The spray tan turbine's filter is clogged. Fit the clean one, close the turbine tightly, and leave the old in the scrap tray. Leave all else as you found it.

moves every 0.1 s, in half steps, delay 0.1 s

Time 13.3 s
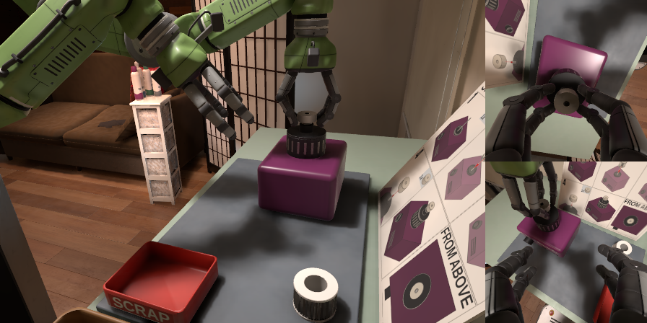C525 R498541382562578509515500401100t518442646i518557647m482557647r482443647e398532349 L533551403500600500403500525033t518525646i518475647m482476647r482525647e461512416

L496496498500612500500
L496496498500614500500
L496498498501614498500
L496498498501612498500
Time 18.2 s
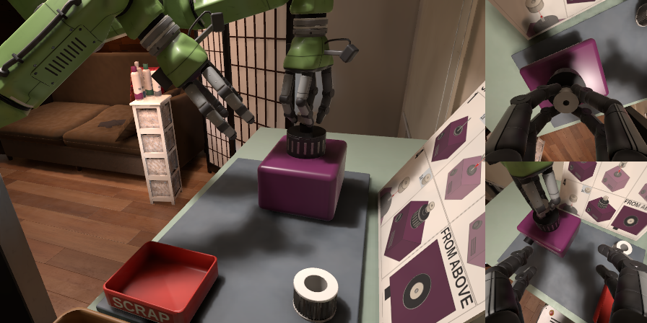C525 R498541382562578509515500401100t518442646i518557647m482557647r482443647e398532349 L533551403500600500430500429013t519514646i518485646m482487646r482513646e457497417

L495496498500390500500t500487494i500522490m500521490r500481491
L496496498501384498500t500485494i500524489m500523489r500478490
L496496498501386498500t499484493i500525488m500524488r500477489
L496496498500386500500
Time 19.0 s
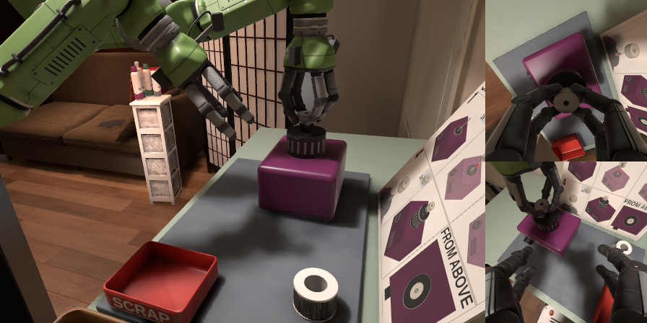C525 R498541382562578509515500401100t518442646i518557647m482557647r482443647e398532349 L533550403500600500576500435012t519514646i518486646m482488646r482513646e458505416

L496496498501388498500
L496496500501386498500
L496496500500386500500
L496496500500386500500
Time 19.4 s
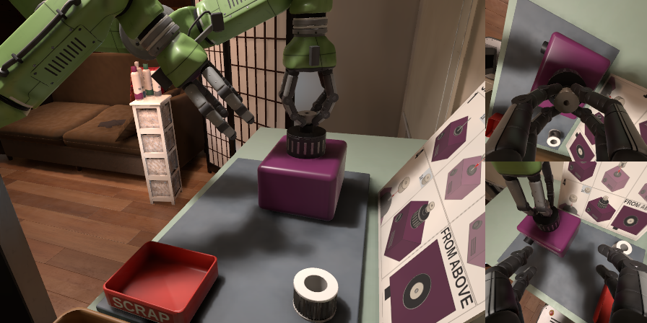C525 R498541382562578509515500401100t518442646i518557647m482557647r482443647e398532349 L533550403501600500599499515012t519514646i518486646m482488646r482514646e459509416

L496496500500388500500
L494496499500388500500e506502501
L494496499500388500500
L494496499500386500500
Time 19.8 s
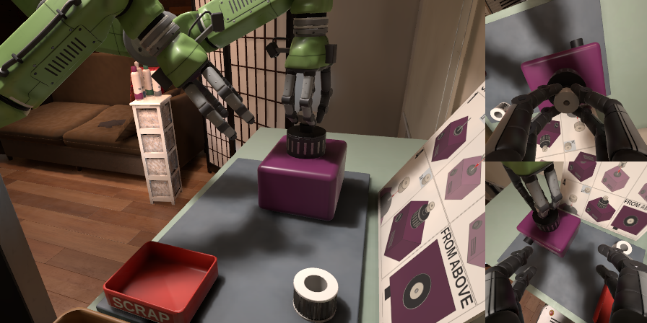C525 R498541382562578509515500401100t518442646i518557647m482557647r482443647e398532349 L533550403500600500553500585012t519514646i518486646m482488646r482514646e460512416

L494496499500386500500
L494496499500386500500
L494496499500388500500
L492496499500388500500
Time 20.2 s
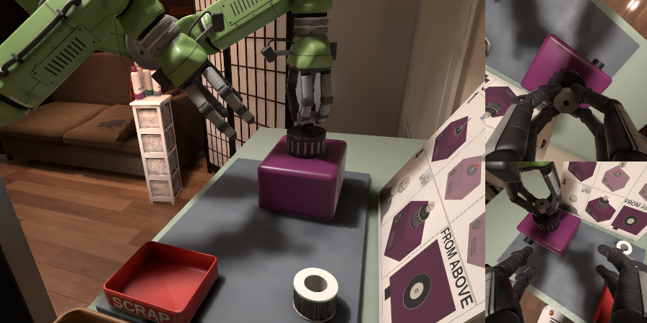C525 R498542382562578509515500401100t518442646i518557647m482557647r482443647e398532349 L533550403500600500470500595012t519514646i518486646m482488646r482514646e461514416

L492496499500386500500
L492496499500386500500
L492496499500388500500
L493496497500388500500i501524489m501523489r501477488
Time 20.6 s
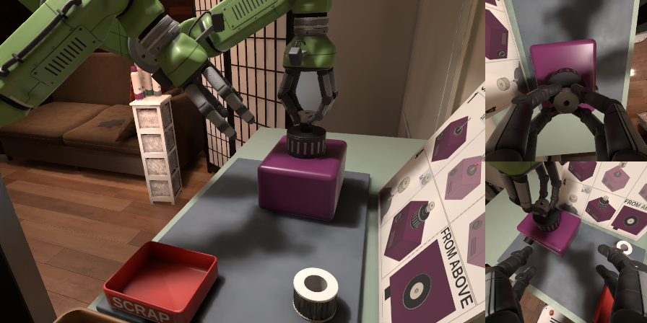C525 R498542382562578509515500401100t518442646i518557647m482557647r482443647e398532349 L533550403500600500408500539012t519514646i518486646m482488646r482513646e462515416

L493496497500388500500
L495496498500388500500
L495496498500386500500
L495496498501394498500
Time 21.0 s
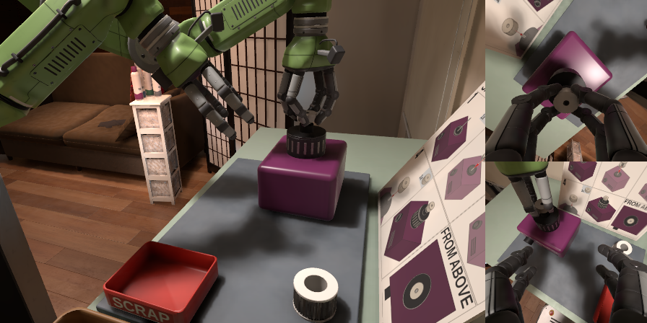C525 R498541383562578509515500401100t518442646i518557647m482557647r482443647e398532349 L533550403500600500410500456012t519514646i518486646m482488646r482513646e462515416

L495496498501434498500
hold
hold
hold
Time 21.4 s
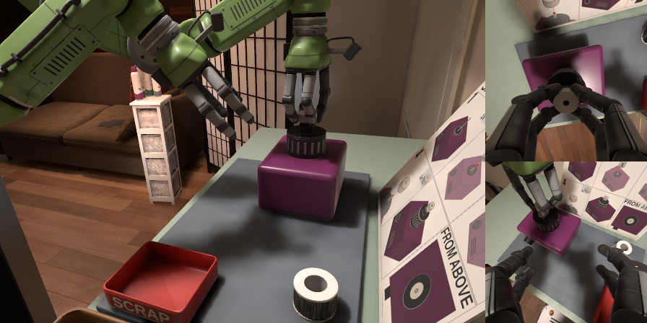C525 R498541382562578509515500401100t518442646i518557647m482557647r482443647e398531349 L533550403500600500444501417012t519514646i518486646m482488646r482513646e462516416

L495496498500500500500t500492497i501513495m501512495r501488495
Lt500501500i500501500m500501500r500499500
Li500499500m500499500r500501500
Lt500501500i500499500m500499500r500501500
Lt500502500i500499500m500499500r500502500
Lt500503500i500498500m500498500r500502500
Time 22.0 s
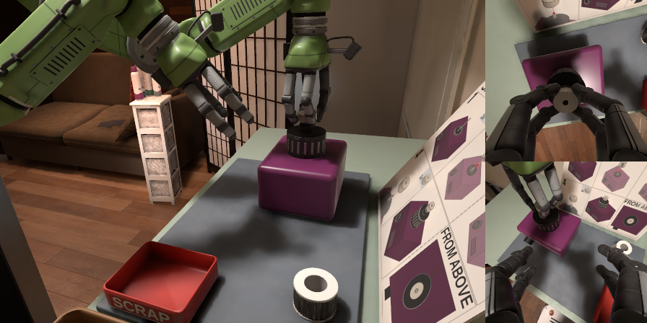C525 R498541382562578509515500401100t518442646i518557647m482557647r482443647e398531349 L533550403500600500444501417017t519516646i518483647m482485647r482515646e462516416

Lt499509500i500492499m500490499r500509500
Lt499507500i500491499m500489499
hold
Li500498500m500497500
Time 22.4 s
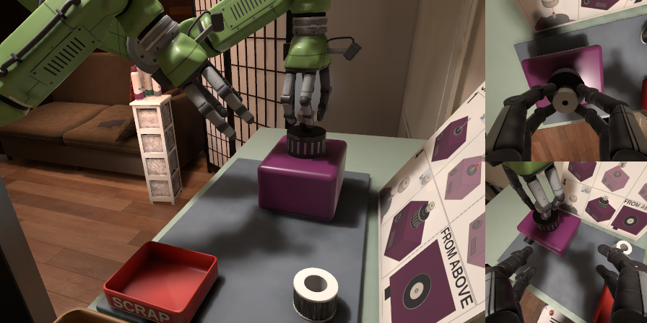C525 R498541382562578509515500401100t518442646i518557647m482557647r482443647e398531349 L533550403500600500444500417032t518524646i518476646m482476646r482523646e462516416

L496498500500526500500m500501500
L496498498500572500500i500501500
L496498498500602500500i500501500
L496498500500612500500
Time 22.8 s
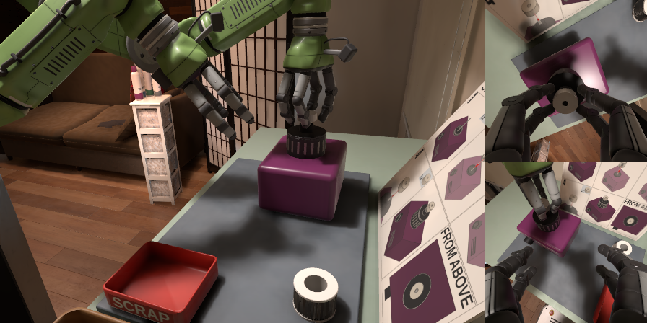C525 R498541382562578509515500401100t518442646i518557647m482557647r482443647e398531349 L533550402500600500418500442033t518524646i518475646m482475646r482524646e462515416

L497498501500612500500
L498498499500612500500
L496496498500614500500
L496498500500614500500
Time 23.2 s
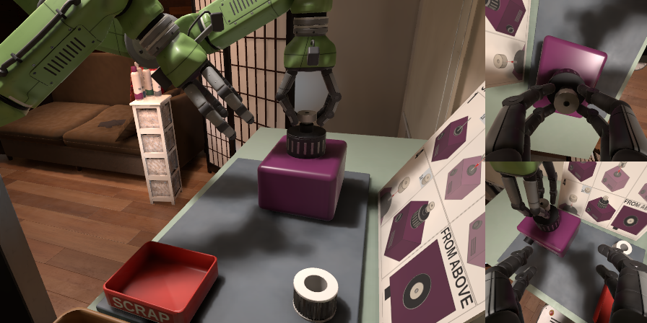C525 R498541382562578509515500401100t518442646i518557647m482557647r482443647e398531349 L533550403500600500403500524033t518524646i518475646m482476646r482524646e461513416

L496498500500612500500
L496498498502612501500
L496498498500612500500
L496498498500614500500
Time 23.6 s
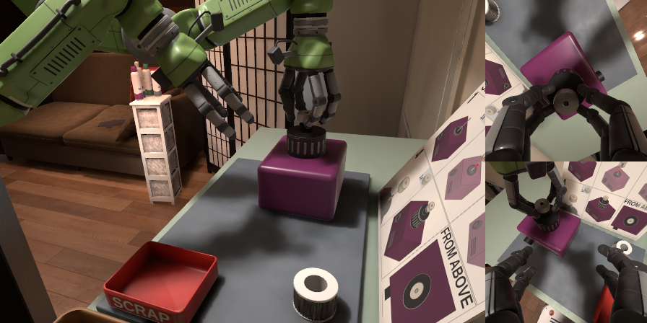C525 R498541382562578509515500401100t518442646i518557647m482557647r482443647e398531349 L533550403500600500456500590033t518524646i518475646m482476646r482524646e460510416

L496498498501614498500
L496496498500612500500
L496496500500612500500
L496498500500614500500
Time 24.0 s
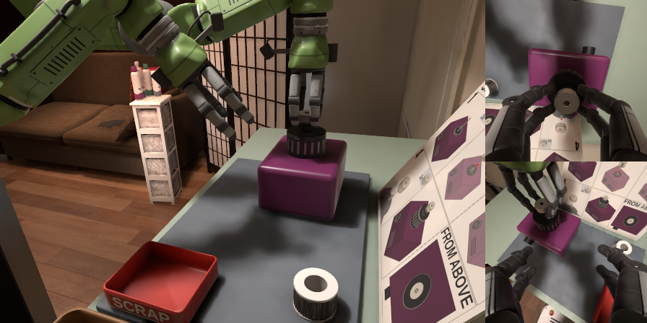C525 R498541382562578509515500401100t518442646i518557647m482557647r482443647e398531349 L533550403500600500540500592033t518524646i518475646m482476646r482524646e459507416

L496498498500612500500
L498498499501612498500
L498498499501612498500
L496498498500614500500
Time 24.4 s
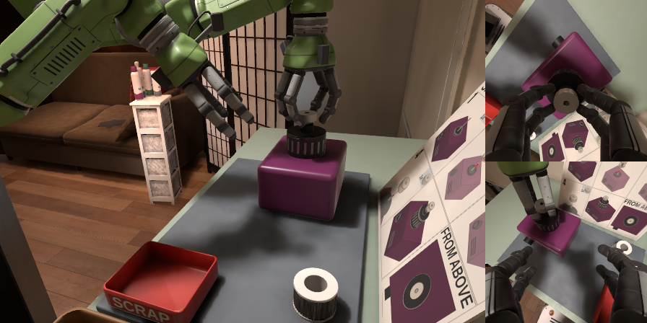C525 R498541382562578509515500401100t518442646i518557647m482557647r482443647e398531349 L533550403500600500595500530033t518524646i518475646m482476646r482524646e458503417

L496498498500614500500
L496498498500614500500
L496498498500612500500
L496496498501612498500e498494499
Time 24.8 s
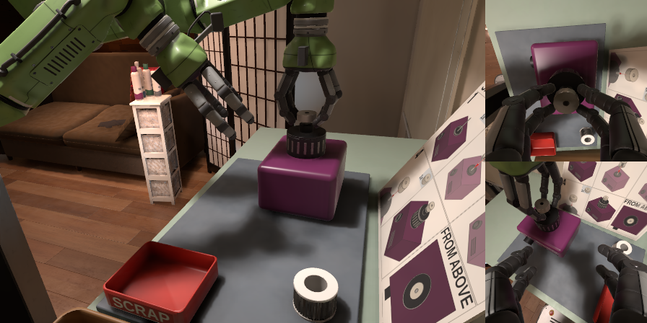C525 R498541382562578509515500401100t518442646i518557647m482557647r482443647e398531349 L533550403500600500584500446033t518524646i518475646m482476646r482524646e458499417

L496496500501612498500e500502500
L496498500500614500500e504502500
L498498499500614500500e503500499
L498498499500614500500
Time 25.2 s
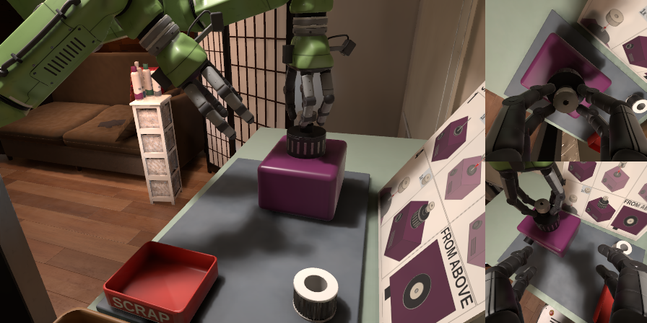C525 R498541382562578509515500401100t518442646i518557647m482557647r482443647e398532349 L533550403500600500514500401033t518524646i518475646m482476646r482524646e457498417

Re502498501 L496498498500612500500e503498499
L496498498500612500500
L496498498500588500500
L496496498500542500500
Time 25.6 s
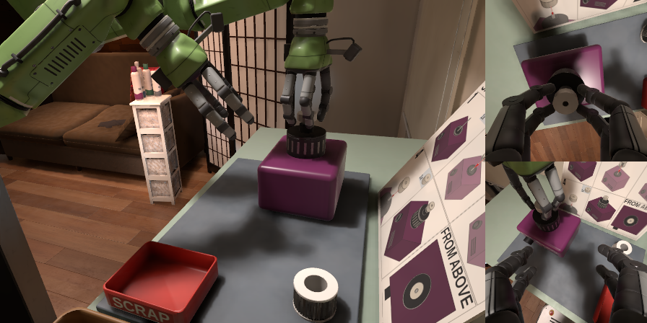C525 R498542382562578509515500401100t518442646i518557647m482557647r482443647e398532349 L533550402500600500436500423033t518524646i518475646m482476646r482524646e457497417

hold
L497498501
hold
hold
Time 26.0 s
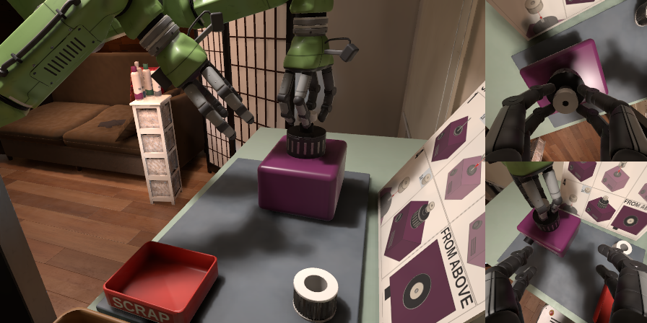C525 R498541382562578509515500401100t518442646i518557647m482557647r482443647e398532349 L533550403500600500428500430033t518524646i518475646m482476646r482524646e457496417

L496498498t500498500i500502500m500502500r500497500
Lt500496500i500504500m500504500r500495500
Lt500496500i500504500
Lt500496500i500504500m500504500r500495500
Lt500496500i500504500m500504500r500495500
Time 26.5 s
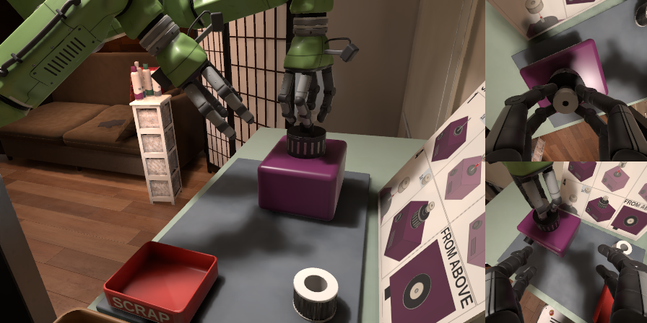C525 R498541382562578509515500401100t518442646i518557647m482557647r482443647e398532349 L533550403500600500429500430025t518520646i518479646m482479646r482520646e457496417

Lt500496500i500504500m500504500r500495500
Lt500496500i500504500m500504500r500495500
Lt500501500i500501500m500499500r500499500
Lt500495498i500509497m500509497r500490496
Lt500488495i500519492m500518493r500481492
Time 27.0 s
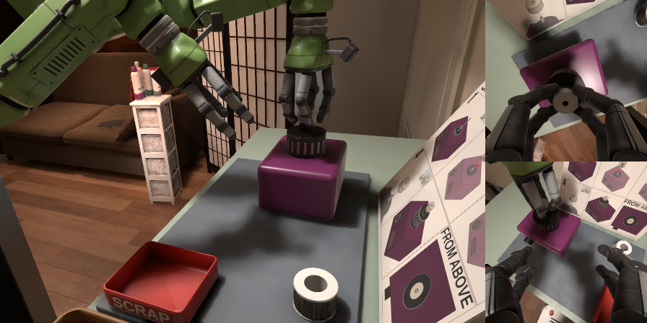C525 R498541382562578509515500401100t518442646i518557647m482557647r482443647e398532349 L533550403500600500429500430019t518517647i518482647m482482647r482516647e457496417

L498498499500492500500t500484493i500524489m500523490r500476488
L496496498500452500500
L496496498501410498500r500477489
L496496498501392498500m500519491
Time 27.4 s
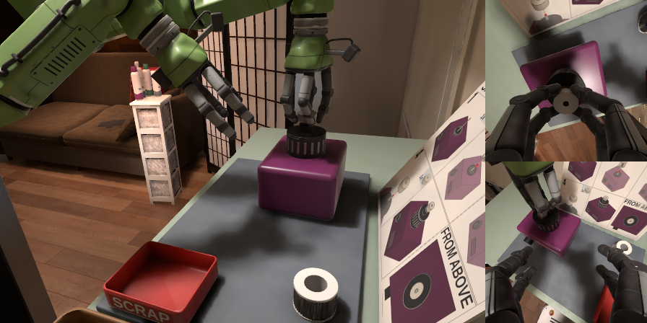C525 R498541382562578509515500401100t518442646i518557647m482557647r482443647e398532349 L533551403500600500440500420012t519513645i518485645m482486645r482514646e457497417

L496496498500388500500
L496496498500386500500
L496496498500386500500
L496496498501386498500
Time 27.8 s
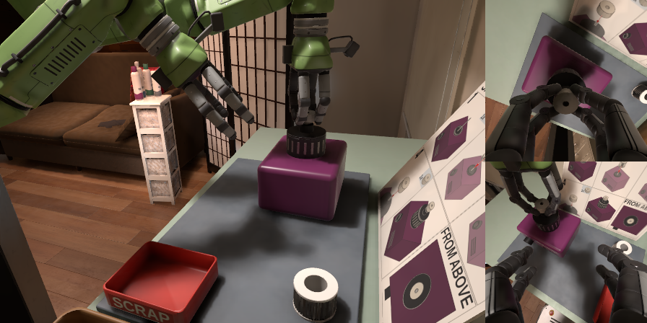C525 R498541382562578509515500401100t518442646i518557647m482557647r482443647e398532349 L533550403500600500521500402012t519513645i518485645m482486645r482514646e458502416

L496496498501386498500
L496496498500388500500
L496496498500388500500
L496496498500386500500
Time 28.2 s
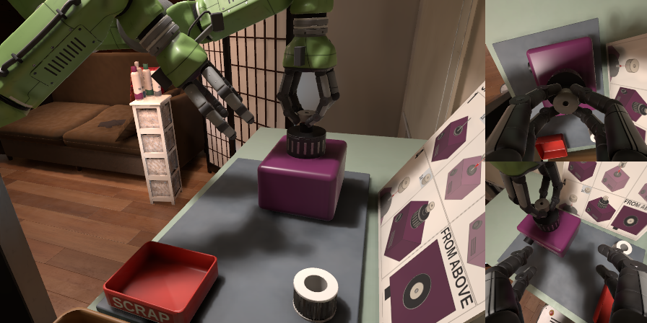C525 R498541382562578509515500401100t518442646i518557647m482557647r482443647e398532349 L533550403500600500588500452012t519513645i518485645m482486645r482514646e459506416

L496496498500386500500
L496496498500388500500
L495496498500388500500
L495496498500386500500
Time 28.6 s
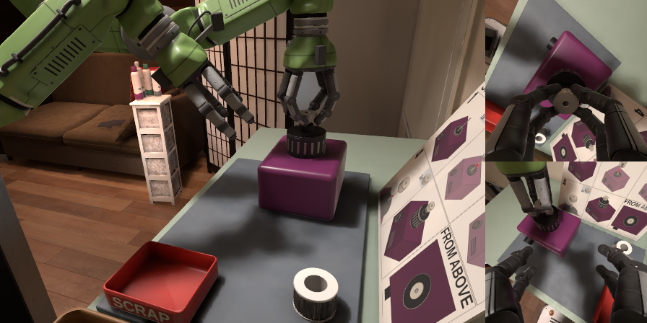C525 R498541382562578509515500401100t518442646i518557647m482557647r482443647e398532349 L533550403500600500593500536012t519513645i518485645m482487645r482514646e460510416

L496496498500386500500e505504498
L495496498500388500500
L495496498500386500500e505498498
Re506506501 L496496498500386500500e503492499
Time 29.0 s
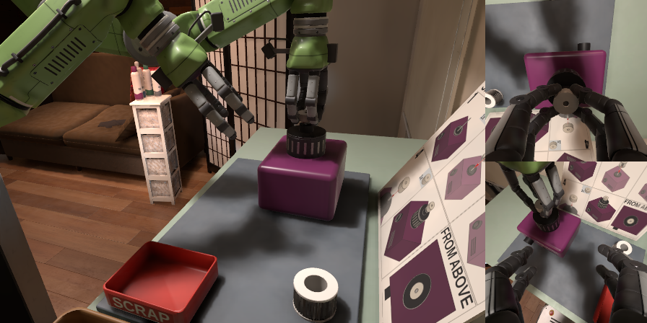C525 R498541382562578509515500401100t518442646i518557647m482557647r482443647e398532349 L533550403500600500534500594012t519513645i518485645m482487645r482514646e460512416

L495496498500388500500
L496496498500388500500e504498500
L496496498500386500500e504494500
L495496498500386500500
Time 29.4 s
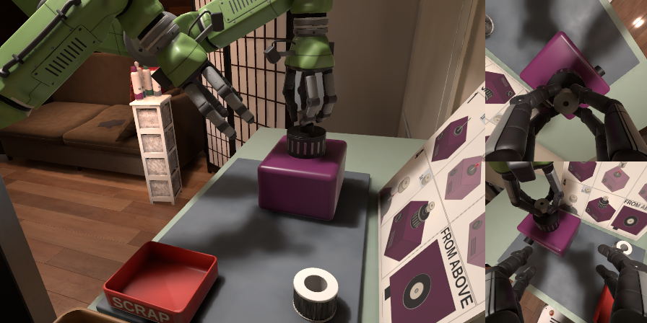C525 R498541382562578509515500401100t518442646i518557647m482557647r482443647e398532349 L533550403500600500450500587012t519513645i518485645m482487645r482514646e461512416

Re503502499 L496496498500386500500e503498499
L496496498500386500500e503494499
L496496498501388498500
L496496498501388498500
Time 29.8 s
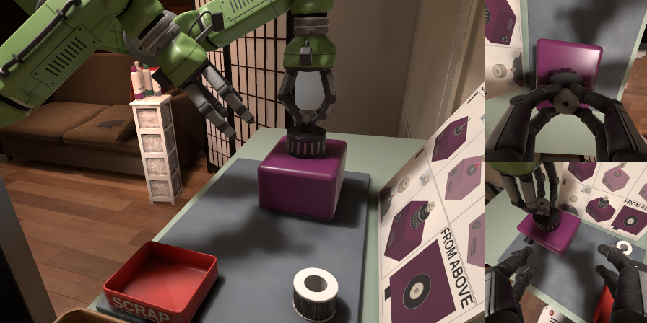C525 R498541382562578509515500401100t518442646i518557647m482557647r482443647e398532349 L533550403499600500402499518011t519513645i518485645m482487645r482514646e461511416

L496496498500386500500
L496496498498386499500
L496494498501394498500
L496490498501436498500
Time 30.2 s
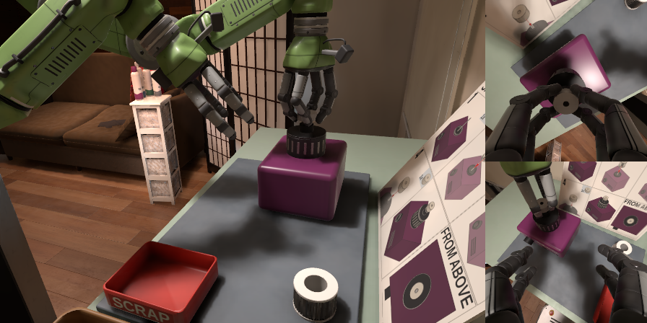C525 R498541382562578509515500401100t518442646i518557647m482557647r482443647e398532349 L533550403500600500423500437011t519513645i518485645m482487645r482514646e462514416

L496488498500478500500t499489495i501521490m501518492r501478489
hold
L496494500
hold
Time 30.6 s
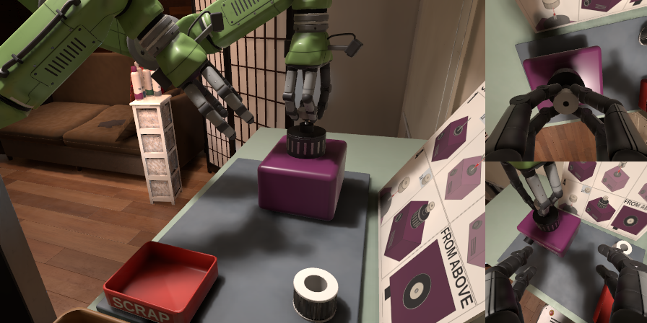C525 R498541382562578509515500401100t518442646i518557647m482557647r482443647e398532349 L533549403500600500444500417011t519513645i518485645m482487645r482514646e462514416

hold
L494480499500522500500
L494462504501540498500
L487460518503536493500i501521490m501518492r501477489
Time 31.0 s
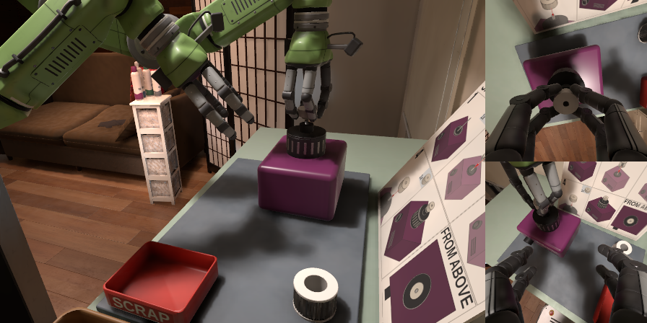C525 R498542382562578509515500401100t518442646i518557647m482557647r482443647e398532349 L533547403500600500439500421012t519513645i518485645m482487645r482514646e462512416

R499498502 L479472537508528488500i501520491m501518492r501479490
R513500510 L471486559512520483500i501520491m501518492r501479490
R532504521501498498500 L465494577514514480500i501520491m501518492r501479490
R555506534500498496500 L463500587515512476500i501520491m501518492r501479490
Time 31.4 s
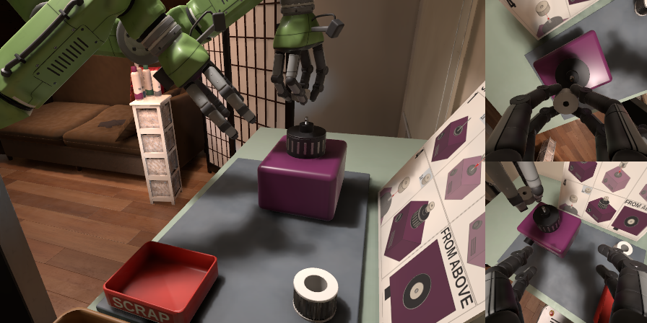C525 R499542383562578509515500401100t518442646i518557647m482557647r482443647e400532350 L530541411509599504423510437011t519513645i518486645m482487645r482513645e455513419

R571508543501498494500 L463502591516510474500i501520491m501518492r501479490
R579510549502496495500 L463504593518510475500i501520491m501518492r501479490
R581510550502496495500 L461504592518512475500i501520490m501518491r501479489e439558529
R574506544501496494500 L462502590520510476500i501520490m501518491r501479489e435552528
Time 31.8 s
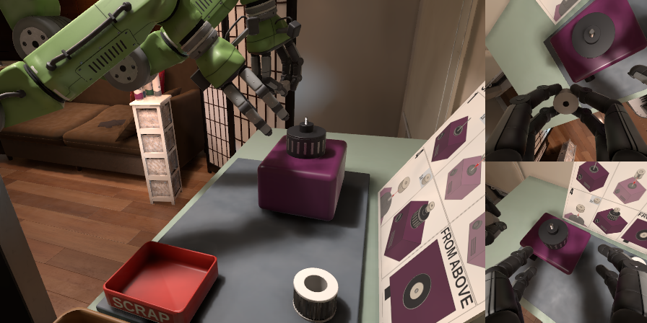C525 R514544392564576511517500401100t518442646i518557647m482557647r482443647e410527355 L523541431529595513422532446011t519513645i518486645m482487645r482513645e442527426

R563504540501496494500 L462500588520510476500i502520490m502518492r501479490
R546502529502498495500 L464500580518510480500i502520491m502518492r502479490
R529500519 L469502569515506481500i502520491m502518492r502479490
R512500508502498496500 L475502550513504486500i502520491m502518492r502479490
